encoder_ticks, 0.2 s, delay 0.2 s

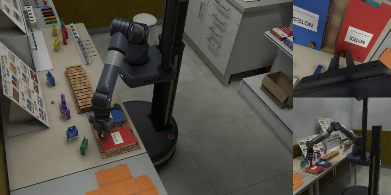R joints -55 62 53 0 65 -161, 408 492 45, 0 0 -100, -58 81 0, 22. Torso joints 507. Base. Camera 652 1420 1182, -32 -66 -68, -92 38 7
1425,2758,2646,2047,2788,219,22,507,0,0,2048

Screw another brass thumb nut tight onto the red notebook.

1426,2759,2647,2050,2788,181,0,507,0,0,2048
